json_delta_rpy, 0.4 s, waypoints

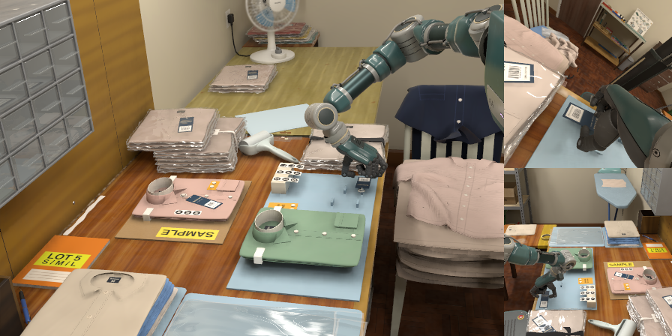R 324 -361 23, -3 -9 -100, -99 17 1, 27, tips 16 18 107, 16 76 107, 6 43 75, -10 40 66, -21 39 60. Base. Camera 464 1166 796, 9 -90 -43, -100 -7 -7

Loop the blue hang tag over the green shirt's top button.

{"arm": {"position": {"x": 0.6, "y": -1.2, "z": -17.5}, "rotation": {"roll": -1.5, "pitch": 0.3, "yaw": 0.5}, "thumb": {"thumb_x": 0.1, "thumb_y": -0.2, "thumb_z": -0.7}, "index": {"index_x": -0.2, "index_y": -0.5, "index_z": 0.8}, "middle": {"middle_x": 0.0, "middle_y": 0.0, "middle_z": 0.1}, "ring": {"ring_x": 0.0, "ring_y": 0.0, "ring_z": 0.3}, "little": {"little_x": 0.4, "little_y": 0.1, "little_z": 0.2}}}
